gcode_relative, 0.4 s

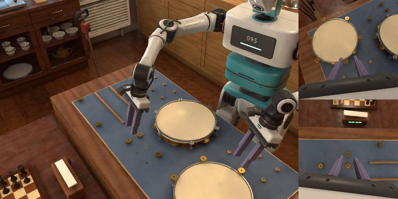R 687 -190 94, 25 -8 -96, -30 -96 0, 44. L 537 238 116, 35 -20 -91, -50 -86 0, 44. Base. Camera 1224 536 953, -52 -58 -62, -72 69 -5

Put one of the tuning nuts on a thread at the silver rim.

T1 G91 G1 X14.7 Y-7.9 Z-36.3 A0.0 B0.1 C0.5 S43.6
